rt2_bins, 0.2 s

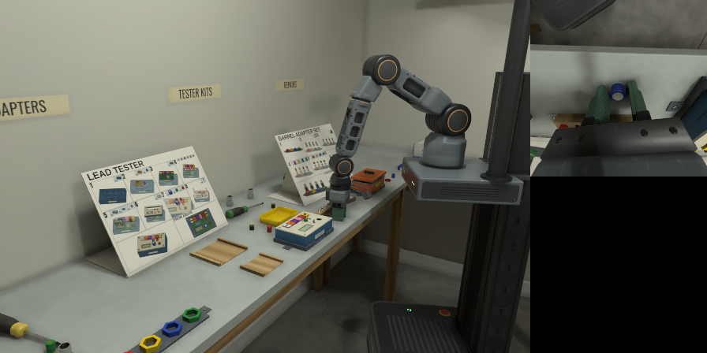R 424 130 13, -1 0 -100, 25 97 0, 31. Base. Camera 479 1469 540, 15 -95 -28, -99 -16 -1

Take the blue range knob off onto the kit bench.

0 128 128 128 128 128 128 163 128 128 128
